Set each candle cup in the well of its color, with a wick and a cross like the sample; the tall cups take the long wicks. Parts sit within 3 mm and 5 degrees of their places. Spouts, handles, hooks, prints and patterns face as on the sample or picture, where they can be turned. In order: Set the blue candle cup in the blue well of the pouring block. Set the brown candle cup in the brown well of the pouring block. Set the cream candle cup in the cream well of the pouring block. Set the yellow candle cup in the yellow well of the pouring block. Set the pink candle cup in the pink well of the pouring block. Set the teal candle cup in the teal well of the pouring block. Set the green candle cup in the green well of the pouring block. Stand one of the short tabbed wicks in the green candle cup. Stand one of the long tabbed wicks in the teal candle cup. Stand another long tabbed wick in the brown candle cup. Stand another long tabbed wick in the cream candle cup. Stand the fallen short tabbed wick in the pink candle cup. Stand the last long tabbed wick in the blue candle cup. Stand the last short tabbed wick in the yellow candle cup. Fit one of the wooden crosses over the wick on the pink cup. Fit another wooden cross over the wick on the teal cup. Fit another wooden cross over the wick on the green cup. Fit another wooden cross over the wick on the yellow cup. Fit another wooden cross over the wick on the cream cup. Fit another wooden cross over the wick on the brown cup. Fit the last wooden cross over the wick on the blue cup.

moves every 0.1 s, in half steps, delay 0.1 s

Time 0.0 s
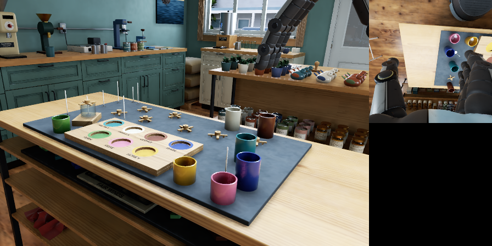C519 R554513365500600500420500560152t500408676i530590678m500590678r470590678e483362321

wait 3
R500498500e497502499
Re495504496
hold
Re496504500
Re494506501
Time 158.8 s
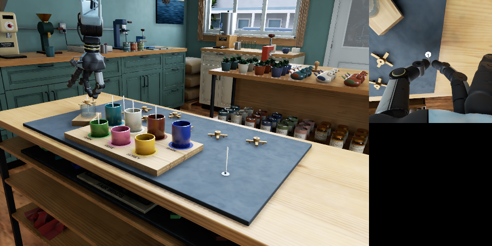C519 R404571549492599506421489561003t500486676i530622659m500512678r470625657e431438450

Rt500502500m500495500
Rt500502499i500502498m500496498r500499501
Ri500499501r500496503
Rt500505498i500497502m500494497r500495505
R499492498i500497503m500495498r500495504
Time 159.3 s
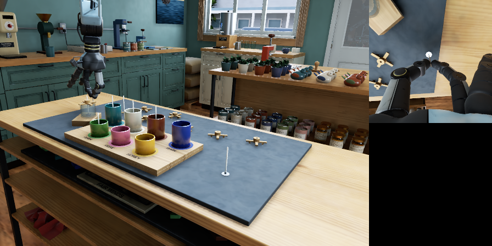C519 R404570549492599506421489561000t500488676i530621661m500511678r470622660e431438450

R499480498i500497502r500493505
R502458495t500504499i500495504r500494505
R507436487r500494504
R517422470i500496503r500495503
R528418448r500498501
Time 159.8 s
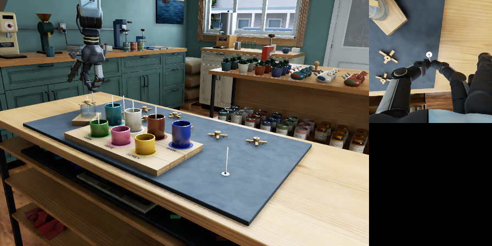C519 R405561547492599507421489561000t500489676i530615665m500511678r470613666e431433447

R537428427r500499501
R543442414
R545456405i500499501
R548468402
R548474402
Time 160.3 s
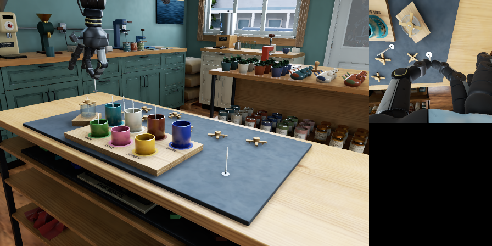C519 R414545527492599507421489560000t500489676i530613667m500511678r470611668e435416428

R550476401i500501499r500499500
R549476399i500503498
R549476399
R550476401i500501499
R548476402i500501499
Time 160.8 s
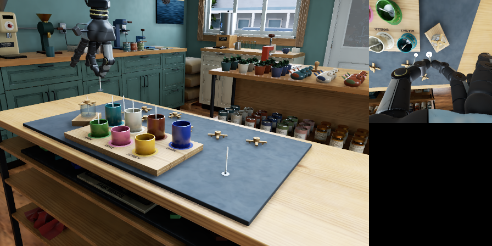C519 R426539502492599507421489560000t500489676i530615665m500511678r470610668e437403405

R549476399
R547476400i500499500
R548478402
R547478404i500497502
R547480404i500497502
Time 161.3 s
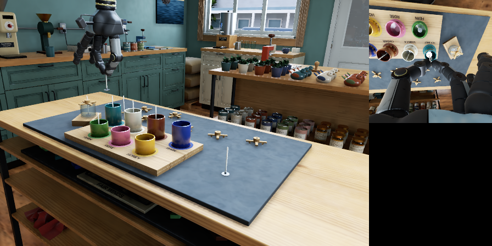C519 R438533476492599507421489560000t500489676i530613666m500511678r470610668e433393383

R548486402e480478428
R546502403
R546524407
R538550421e530514464
R529572442498500501500e572536469
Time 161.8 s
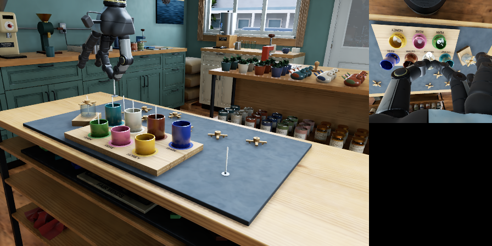C519 R450534452492599507421489560000t500489676i530611667m500511678r470610668e428388366

R518580462e589550479
R510572481e580548491
R501554493e555536503
R499536498e529522511
R500520500e512510509
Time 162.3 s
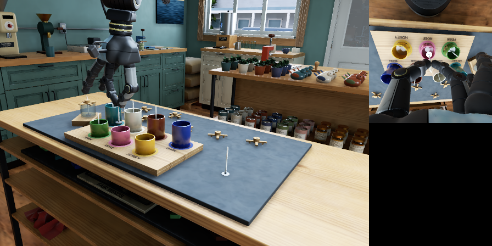C519 R453551445491599507421489560000t500489676i530611667m500511678r470610668e446398361

hold
hold
hold
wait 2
R499510503495500496500
R498522505492500493500
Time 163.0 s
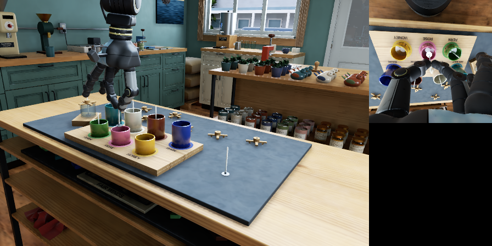C519 R454552445492599506421489560000t500489676i530611667m500511678r470610668e448399362

R498536505
R499544503496500498500
R501542497
R500534500
R500524500
